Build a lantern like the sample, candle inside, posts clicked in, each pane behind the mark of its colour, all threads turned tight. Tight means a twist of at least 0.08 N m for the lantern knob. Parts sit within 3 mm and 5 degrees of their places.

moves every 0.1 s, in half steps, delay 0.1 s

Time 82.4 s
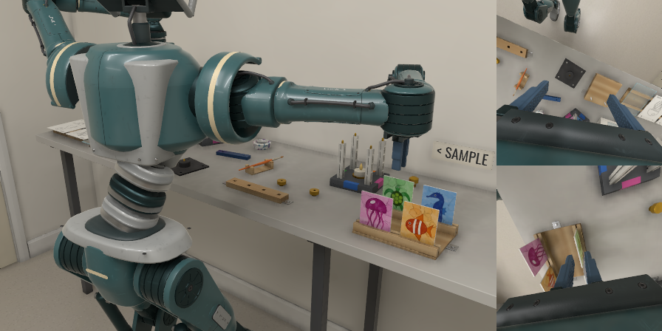C521 R591608524500600500563499578020e568552452 L432574613499600500413500550110e361507591

R500514500500502500500
R500508500
R500504500
hold
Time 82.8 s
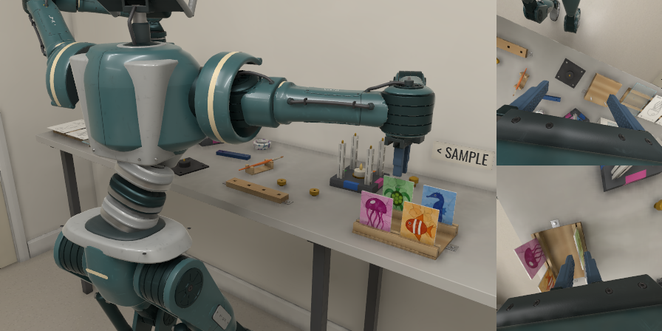C521 R592610523500600500563499577020e568553452 L432574613499600500413500550110e361507591

hold
R500524502
R500550504
R500556502
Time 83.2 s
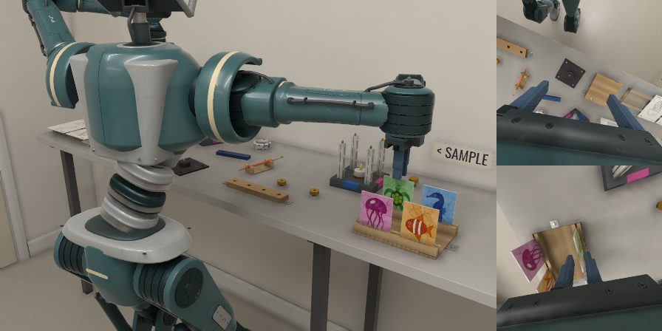C521 R591614524500600500563500577020e568553452 L432574613499600500413500550110e361507591

R502546500
R500526500
hold
hold
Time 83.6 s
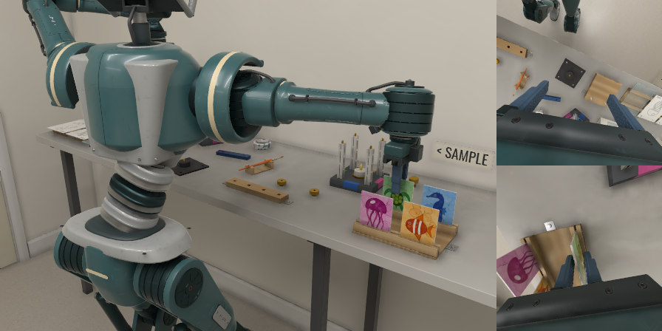C521 R591622524500600500564500577020e569553453 L432574613499600500413500550110e361507591

R500498500500500500480
R502500500
hold
hold
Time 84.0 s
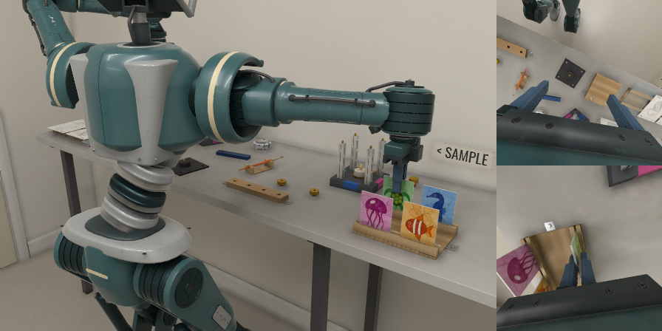C521 R592622524500600500564500577003e569553453 L432574613499600500413500550110e361507591

hold
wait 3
R498500498
hold
hold
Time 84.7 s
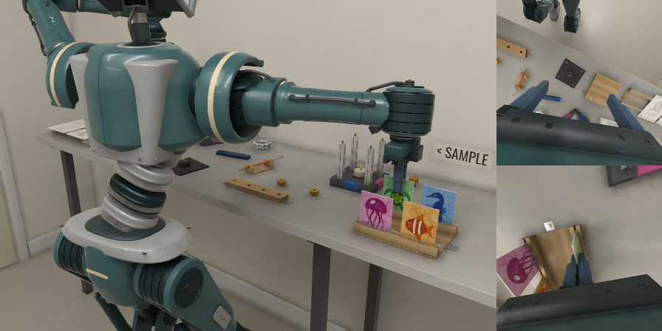C521 R592622524500600501563499577002e569553453 L432574613499600500413500550110e361507591

hold
R498480500
R498454500
R498424504
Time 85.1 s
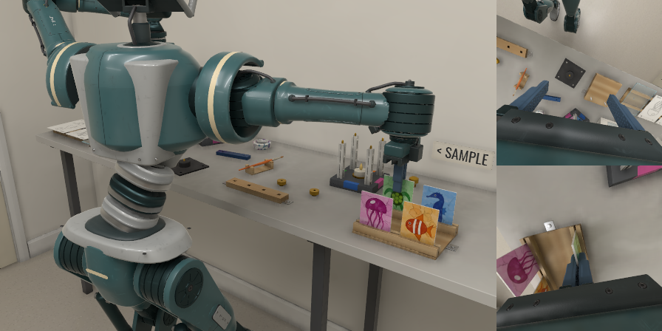C521 R592620524500600501563499577002e568553453 L432574613499600500413500550110e361507591

R497408510500504500500
R491402531500514500500
R484406553500526500500e515466548
R480418572500540500500e519456566
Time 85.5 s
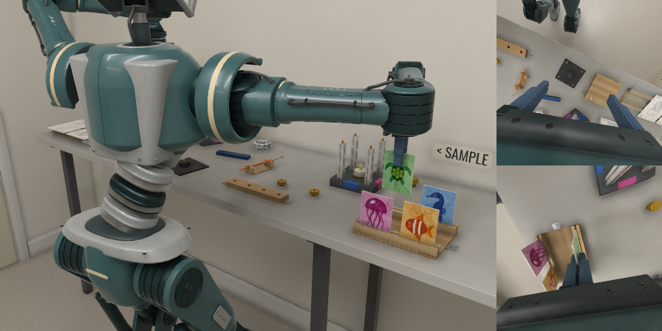C521 R590603526500600501567499574002e569551454 L432574613499600500413500550110e361507591

R477430584500552500500e516450574
R472444592500564500500e512452580
R472450598504574498500e507454585
R471458602508580499500e501460583
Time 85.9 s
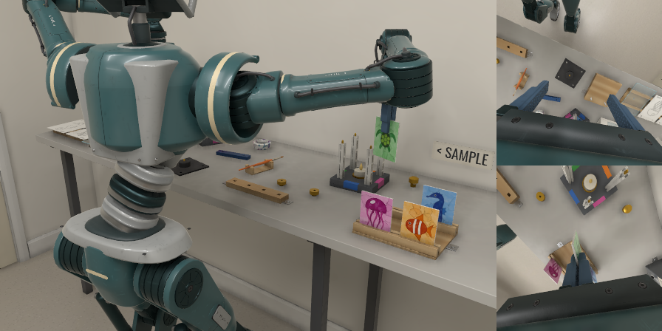C521 R585587543500600500589500546002e572541469 L432574613499600500413500550110e361507591

R471462604510584501500e495460582
R471466604510584503500
R471468606508582505500
R469478607506576505500
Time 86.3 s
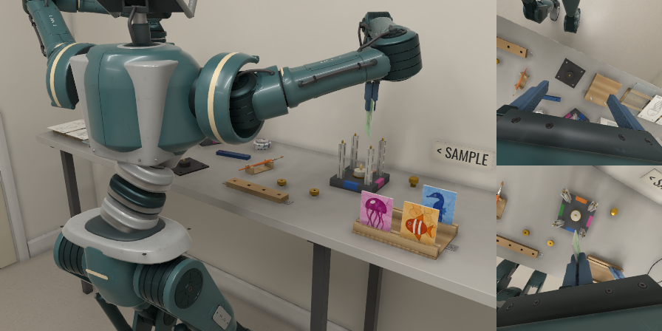C521 R579579565500600505599500489002e572533487 L432574613499600500413500550110e361507591

R469494601502566502500
R478518578496546502500
R485538547492526501500
R494542521492512501500
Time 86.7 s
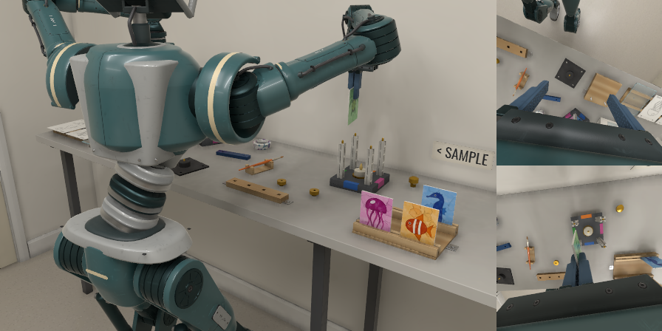C521 R573578585500600505584503445002e567529507 L432574613499600500413500550110e361507591

R499534506494504499500
R502522498496500500500
R500514498
R500508498
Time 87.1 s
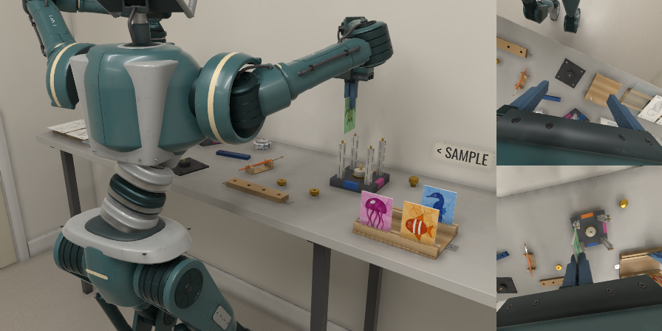C521 R572585587500600500581500441002e565532512 L432574613499600500413500550110e361507591

R500506498
hold
R500500500
hold
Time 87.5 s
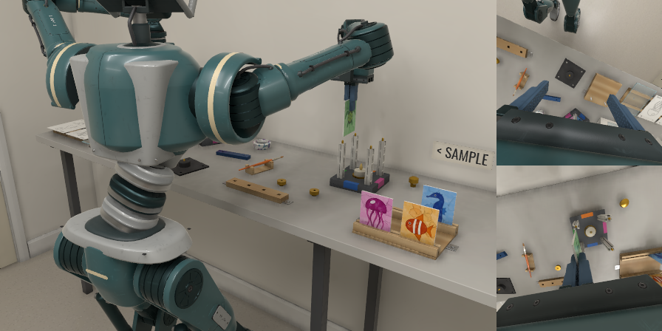C521 R572586587500600500581500441002e566532512 L432574613499600500413500550110e361507591

hold
R502504500
R504510500
R504518500
R502522500
R500524500
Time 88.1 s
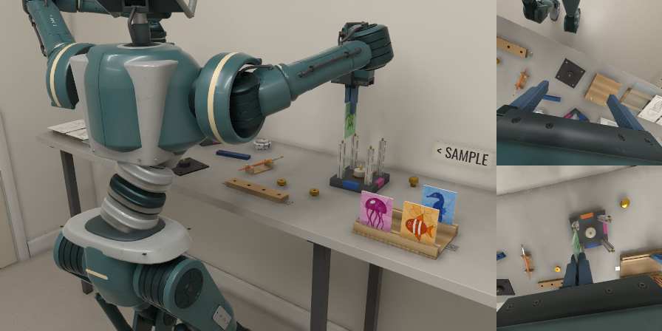C521 R572589587500600500581500441002e566533512 L432574613499600500413500550110e361507591

R500524500
R500516500
R500506500
hold
